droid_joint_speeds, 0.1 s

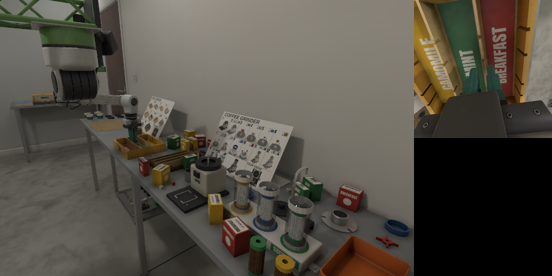R joints -96 78 97 73 -81 -80 108, 643 455 80, 0 0 -100, -100 -6 0, 16. Torso joints 442. Base. Camera 228 -823 483, 58 76 -30, 80 -60 1

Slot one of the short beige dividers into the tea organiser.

[0.09, 0.04, 0.05, 0.66, 0.03, -0.06, -1.94, 0.80, -0.003, 0.000, 0.000, 0.00]
